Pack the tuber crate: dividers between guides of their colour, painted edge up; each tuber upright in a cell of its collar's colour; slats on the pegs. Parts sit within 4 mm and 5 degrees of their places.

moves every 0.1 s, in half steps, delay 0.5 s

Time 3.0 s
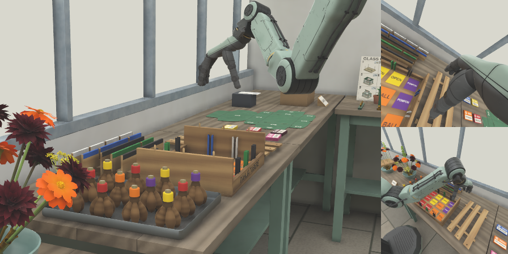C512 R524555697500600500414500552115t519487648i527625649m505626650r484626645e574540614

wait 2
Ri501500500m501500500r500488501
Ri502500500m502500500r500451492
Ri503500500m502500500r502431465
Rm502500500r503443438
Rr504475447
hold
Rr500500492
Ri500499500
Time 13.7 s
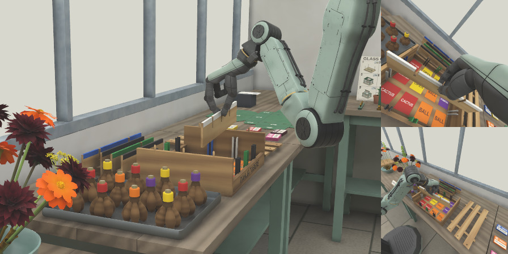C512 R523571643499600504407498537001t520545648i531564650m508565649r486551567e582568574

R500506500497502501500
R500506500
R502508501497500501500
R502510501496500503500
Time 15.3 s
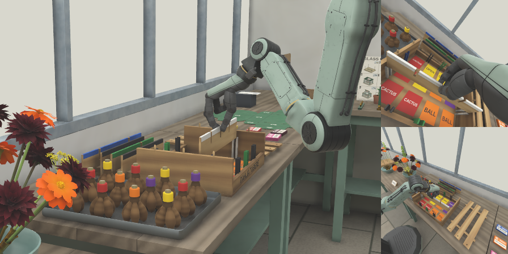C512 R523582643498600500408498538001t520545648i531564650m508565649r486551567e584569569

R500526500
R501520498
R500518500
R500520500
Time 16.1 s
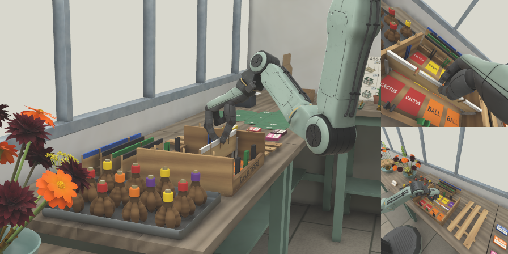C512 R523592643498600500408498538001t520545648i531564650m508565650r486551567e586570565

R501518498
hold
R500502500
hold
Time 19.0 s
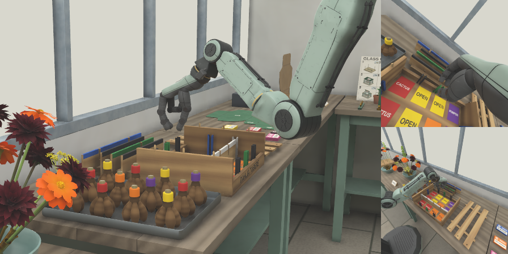C512 R482582650496600501408496539018t520538649i531575650m508575650r486549580e563561584

R479502505
R495500502
hold
hold
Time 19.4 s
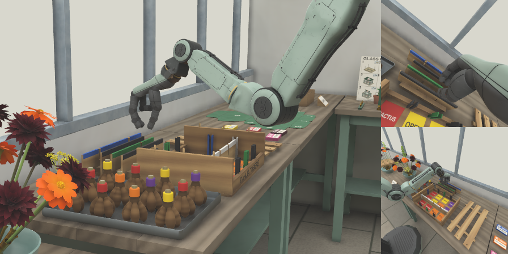C512 R461582653495600502408495539018t520538649i531575650m508575650r486549580e552555589

R500522500t500501500i500497500m500498500
R500544500499502502500i500498500m500499500
R502558501t500505499i500497499m500497499r500500499
R501560503t500502500i500498500m500498500r501500500
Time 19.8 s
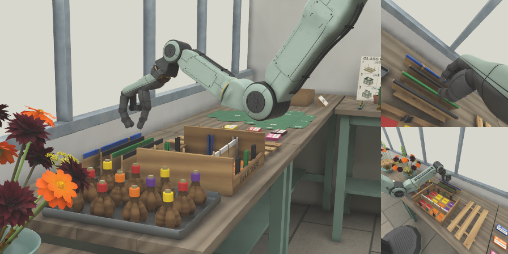C512 R457582654494600503408493539018t520538649i531575650m508575650r486549580e550554590

R500550500i500498500m500499500
R500538500t500504499i499496499m500497499r500500498
R500526500t500499500i500500499m500499500r499500500
R502520501t500499500i500501500
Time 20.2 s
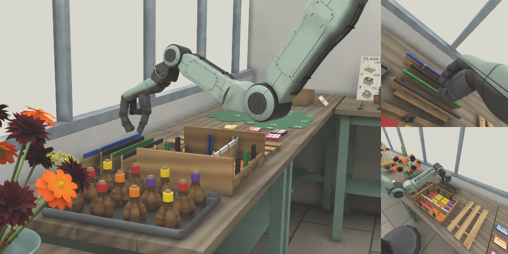C512 R457589654493600503409493540015t520539649i531573650m508573650r486549580e552555588

R501510498i500502501
R500502500
R500500500
hold
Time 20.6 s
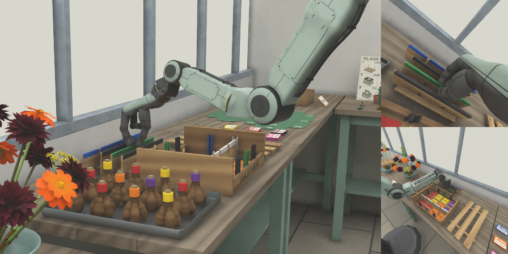C512 R457599654493600503409493540008t520543648i530569649m508570649r487549578e553556587

Rt500500501i500498500m500498500
Rt500504501i500494500m500495500
R500502500
Rt500506500i500499500m500500499
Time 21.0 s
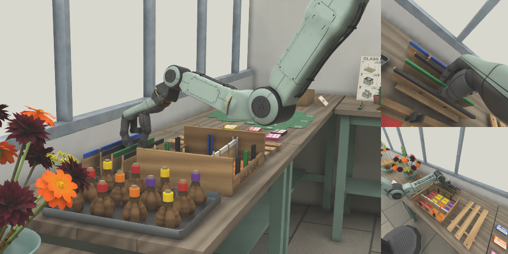C512 R457601654493600503409493540011t520541648i530571650m508571650r486549579e553556587

Rt500506499m500502499
Rt500502499i500497499m500498499
Rt500504498i499493498m500494499r500500499
Rt501507497i499491497m500493498r500500496
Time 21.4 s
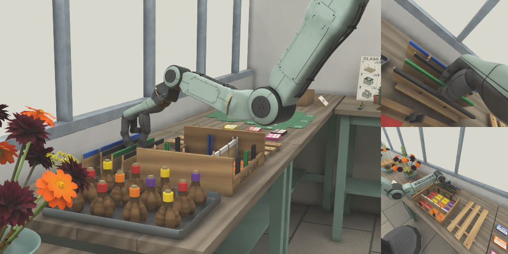C512 R457601654493600503409492540005t520544649i531568651m508568650r486549579e553556587

R501498498t501510497m500493498
R503486499m499495498r500500497
R503472499m499495498r500500497
R500456500r500501497
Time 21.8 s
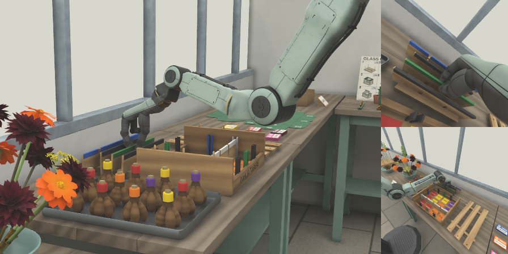C512 R457601654493600503409492540003t520546649i531568651m508568650r486549579e553556587

R501450498r500501497
R500430500r500501497
R502412501
R516404508500498500500r500501497
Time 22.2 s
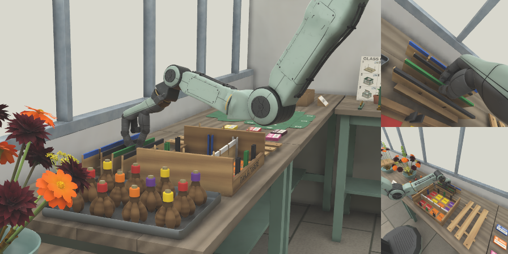C512 R457598654493600503409493540002t520546649i531566650m508567650r486549574e553556587

R533408519500494500500
R559436533498488499500
R581466544499484497500r500501499
R591488551499484497500
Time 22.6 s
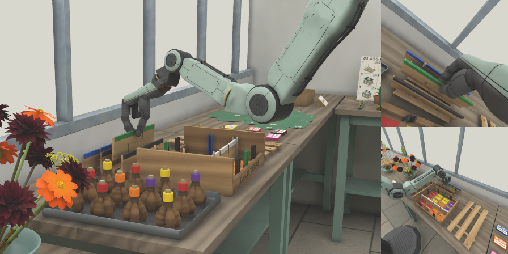C512 R457584654493600503409492540002t520546649i531566650m508567650r486550570e551554589

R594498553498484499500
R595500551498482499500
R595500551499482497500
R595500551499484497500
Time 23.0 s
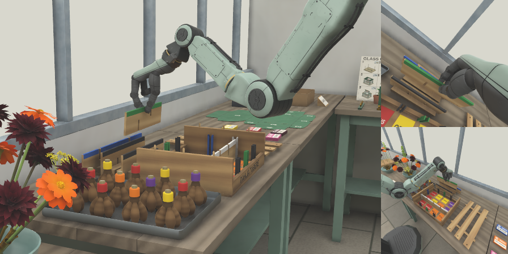C512 R469569660493600503406492533002t520546649i531566650m508567650r486551568e554553595

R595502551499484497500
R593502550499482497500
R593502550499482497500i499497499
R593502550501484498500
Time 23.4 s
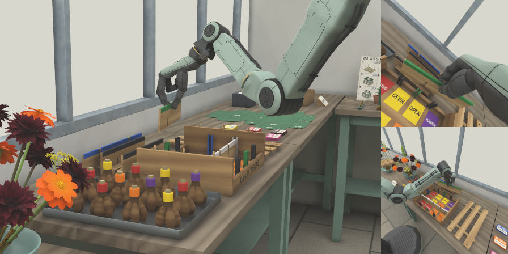C512 R490569672493600502402493521002t520546649i531566650m508567650r486552568e563552603

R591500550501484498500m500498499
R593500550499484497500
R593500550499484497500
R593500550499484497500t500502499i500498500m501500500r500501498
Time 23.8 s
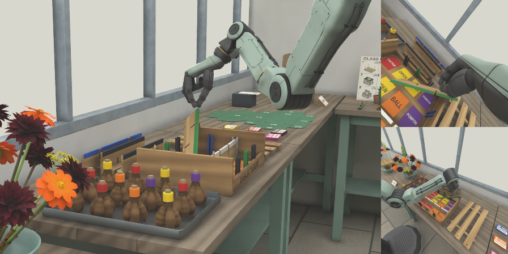C512 R511570683494600501400494507000t520551647i531563649m508563648r486552568e571549611

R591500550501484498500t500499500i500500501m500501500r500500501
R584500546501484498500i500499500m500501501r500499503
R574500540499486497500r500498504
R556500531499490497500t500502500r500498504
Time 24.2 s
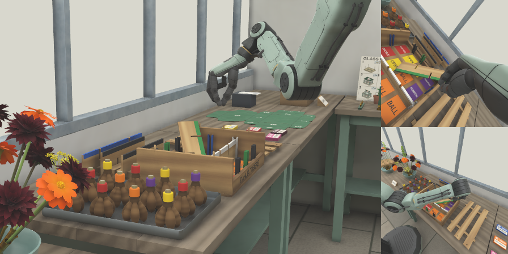C512 R532570693495600500400495495000t520551647i530563649m508563648r486552568e580543621

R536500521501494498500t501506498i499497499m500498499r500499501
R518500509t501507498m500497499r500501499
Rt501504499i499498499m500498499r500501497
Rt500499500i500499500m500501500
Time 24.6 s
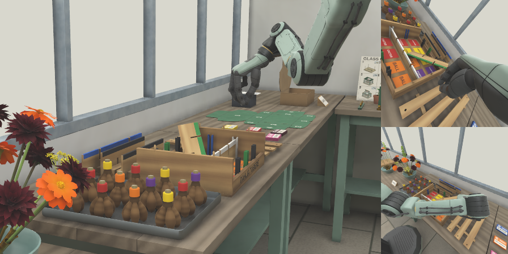C512 R550570703496600499402496483000t520549648i531563650m508564649r486551570e588533631

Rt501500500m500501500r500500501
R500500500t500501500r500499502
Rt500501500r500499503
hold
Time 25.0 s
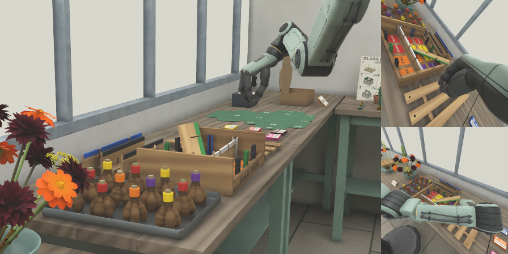C512 R556570706496600499402496480000t520551647i530563650m508563649r486551570e590529633

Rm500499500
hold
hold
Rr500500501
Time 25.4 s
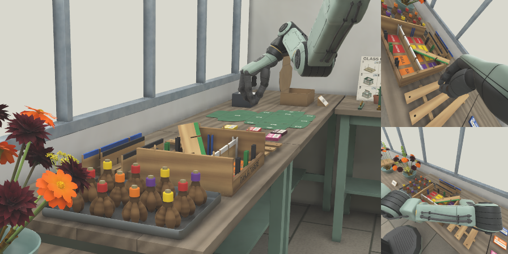C512 R556570706496600499402496480000t519550648i531563650m508564649r486550572e590529633

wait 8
R489504483502498505500
R475510462505498512500t500497500i500503500m500504500r500500501
R460516439509498518500t500485501i501514501m500515501r500499503
R447518423510496523500t500477502i501520501m500519501r500499506
R442520416509494525500t500476500i500522500m500521500
R441522418509494527500i499515499
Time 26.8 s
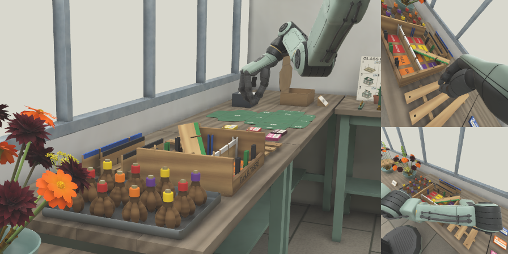C512 R555570705495600500402495480000t519550648i531563650m508564649r486550573e590531632

R441524418509494527500t500493499m500507500
R441526418510494528500i500503500
R441530422509494530500
R440536433509494530500
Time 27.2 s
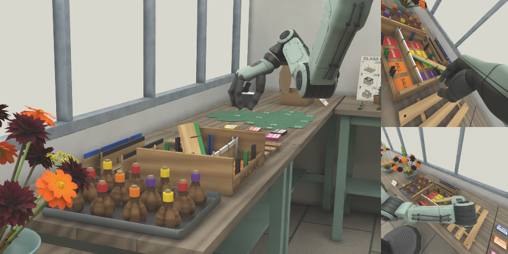C512 R543574690479598507405482476036t519528649i531582651m508584650r486549579e589548616

R443548457510494528500
R451556481510496523500
R464548500507498517500
R477534506503498511500
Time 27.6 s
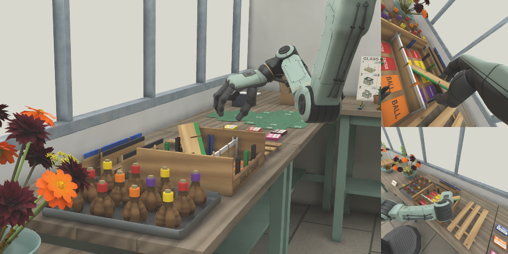C512 R530579673460591514411465470050t519521648i531591650m508591650r486549579e588560597

R489518503502498505500
hold
hold
hold
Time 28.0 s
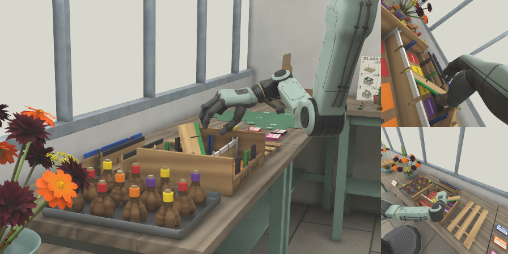C512 R518589668445581518419453465050t519521648i531591650m508591650r486549579e587564588

hold
R489514503
R478528509
R472536510501500503500
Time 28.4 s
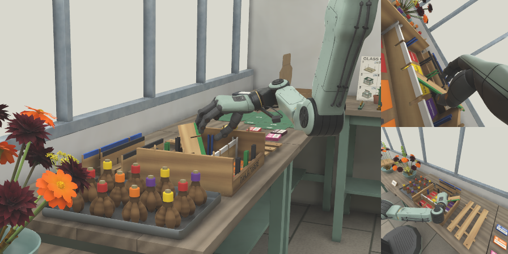C512 R517591668443580518421451464050t519521648i531591650m508591650r486549579e587564589

R471534508
R478528504
R482520504
R485516503
R487514503
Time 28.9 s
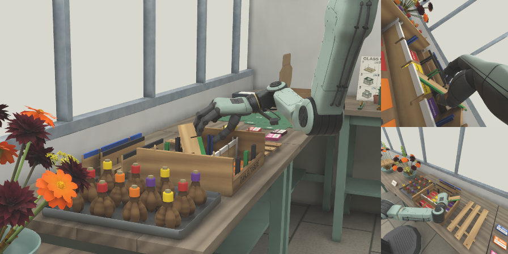C512 R514595669442580518421451464050t519521648i531591650m508591650r486549579e585563591

R495508502
hold
R500500500
hold
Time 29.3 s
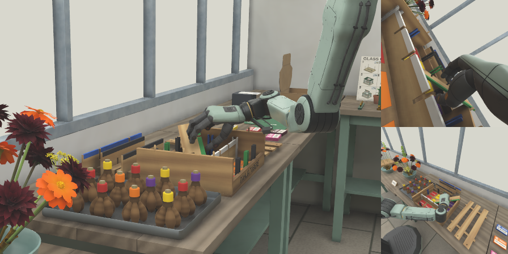C512 R509601671442579518421450463050t519521648i531591650m508591650r486549579e583562593

Rt500502500i500498500m500498500
R500498500t500505500i500495500m500495500
Ri500495500m500495500
Rt500504500i500495500m500495500
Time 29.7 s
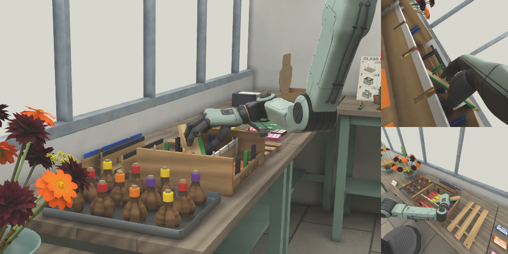C512 R507603671442579519421450463050t519521648i531591650m508591650r486549579e583562593

Rt500503500i500494500m500495500
Rt500503500i500494500m500495500
Rt500503500i500494500m500495500
Rt500503500i500494500m500495500
Rt500503500i500494500m500495500
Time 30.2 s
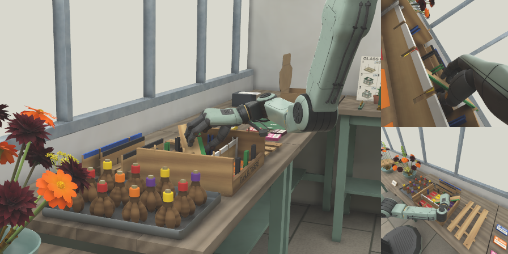C512 R507603671442579519421450463041t519526648i531586650m508586650r486549579e583562593

Rt500504501i500499500m500500499
Rt500504500m500501499
Rt500505500i500501499
R500500500t500506500
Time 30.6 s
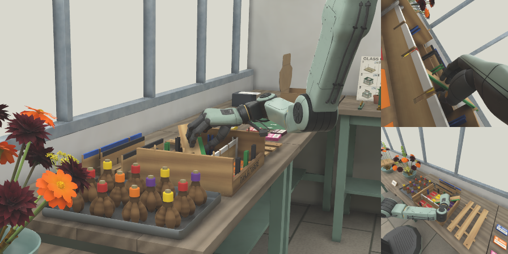C512 R507603671442579519421450463031t520529648i531578650m508580650r486549579e583562593

hold
Rt500505500
R498498499t500505499i500501500
R499494497t500502499
